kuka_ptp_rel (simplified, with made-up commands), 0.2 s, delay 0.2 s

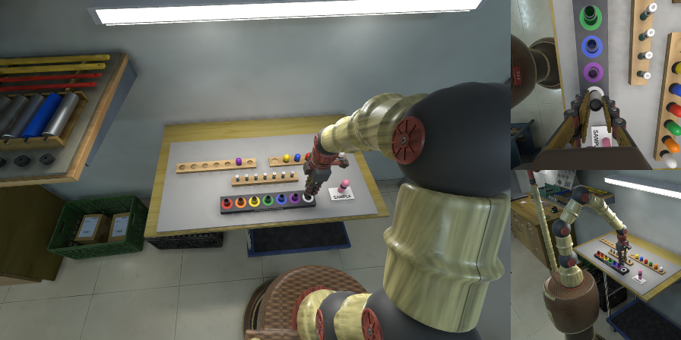R joints 1 0 34 111 0 35 -98, 466 -5 107, 0 0 -100, 99 12 0, 22. Torso joints 286. Camera 46 193 860, 55 2 -83, 3 -100 0

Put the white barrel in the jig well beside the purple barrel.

PTP_REL {A1 0.01, A2 -0.01, A3 0.10, A4 0.11, A5 -0.01, A6 -0.24, A7 0.00}
GRIP(0.0)
